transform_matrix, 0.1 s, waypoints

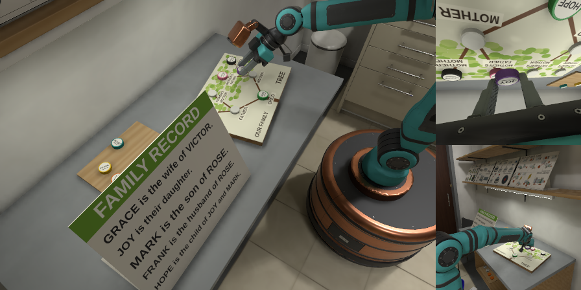R 681 -173 86, 65 2 -76, -3 100 1, 37. Base. Camera 782 695 763, 0 -61 -79, -100 3 -2
matrix: -0.764 -0.026 0.645 0.681 -0.015 1.000 0.022 -0.173 -0.646 0.007 -0.764 0.086; gripper: 0.037
base: 0.000 0.000 0.000

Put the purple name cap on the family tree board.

matrix: -0.762 0.131 0.634 0.642 0.098 0.991 -0.086 -0.204 -0.640 -0.003 -0.768 0.072; gripper: 0.000
base: 0.000 -0.001 0.000
